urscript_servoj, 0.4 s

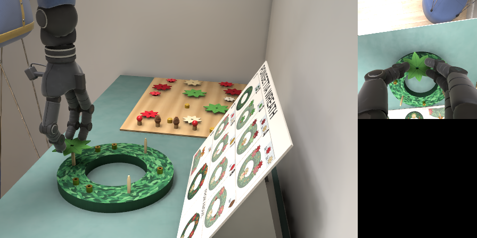R joints 114 73 -131 133 -72 -6 70, 492 -434 94, 0 1 -100, 23 97 0, 37, tips 0 -30 176, 15 27 177, -15 33 178. Torso joints 763. Base. Camera 797 -1172 476, -7 92 -40, 99 10 3
servoj([1.9973, 1.2664, -2.2814, 2.3234, -1.2644, -0.1123, 1.2247])
rq_move(193)
set_thumb([0.000, -0.030, 0.176])
set_index([0.015, 0.027, 0.177])
set_middle([-0.015, 0.033, 0.178])
set_torso([0.763])
set_base([0.000, 0.000, 0.0000])

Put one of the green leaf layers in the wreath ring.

servoj([1.9774, 1.2642, -2.2841, 2.3172, -1.2495, -0.1294, 1.2187])
rq_move(218)
set_thumb([0.000, -0.025, 0.175])
set_index([0.015, 0.025, 0.177])
set_middle([-0.015, 0.027, 0.177])
set_base([0.000, 0.000, -0.0006])
